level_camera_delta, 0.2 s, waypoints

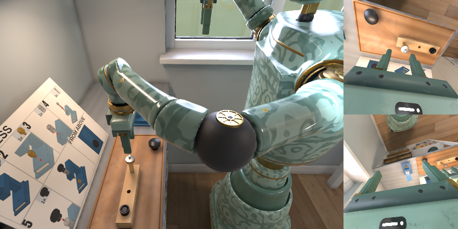R 110 182 721, 0 100 0, -7 0 -100, 110. L -122 435 430, 0 100 -1, 1 -1 -100, 48. Base. Camera 589, 0 61 79, 100 -1 0

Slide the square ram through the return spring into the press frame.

R500500501 L497516486500500500500 B500500500
